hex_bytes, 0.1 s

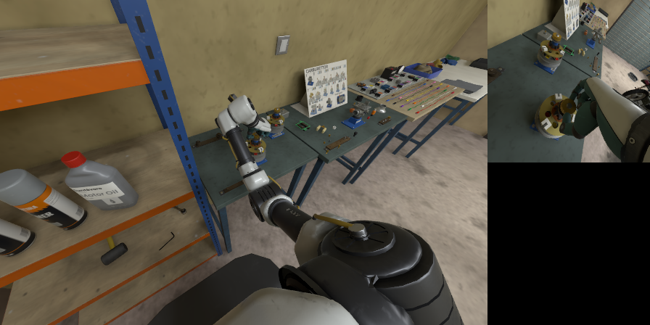R 63 466 589, -9 99 14, 85 0 52, 17, tips 16 25 106, 17 68 108, 7 45 62, -10 43 56, -22 42 51. Base. Head -31 46. Camera 611, 1 73 68, 100 -1 0

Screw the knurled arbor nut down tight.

8008008008197CF746CB87FE7E0800800823801800800800800800800800800800800800800800800
